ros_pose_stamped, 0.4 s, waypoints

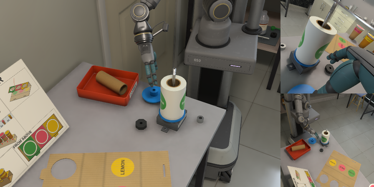R 452 -156 122, 4 27 -96, 98 18 9, 81, tips 12 -11 103, 20 89 104, 5 89 106. Base. Camera 1316 75 831, -71 -23 -66, -29 96 -3
pose: {position: {x: 0.4518, y: -0.1556, z: 0.1221}, orientation: {x: -0.630, y: -0.764, z: -0.117, w: 0.073}}
gripper: {position: 0.0806}
thumb: {thumb_x: 0.0123, thumb_y: -0.0106, thumb_z: 0.1032}
index: {index_x: 0.0196, index_y: 0.0894, index_z: 0.1042}
middle: {middle_x: 0.0053, middle_y: 0.0893, middle_z: 0.1055}
base: {forward: 0.0000, left: 0.0000, turn_left: 0.000}

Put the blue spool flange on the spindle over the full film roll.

pose: {position: {x: 0.4306, y: -0.1642, z: 0.0672}, orientation: {x: -0.530, y: -0.848, z: -0.001, w: -0.001}}
thumb: {thumb_x: 0.0123, thumb_y: -0.0105, thumb_z: 0.1035}
index: {index_x: 0.0196, index_y: 0.0894, index_z: 0.1045}
middle: {middle_x: 0.0056, middle_y: 0.0897, middle_z: 0.1054}
base: {forward: 0.0002, left: -0.0002, turn_left: 0.000}
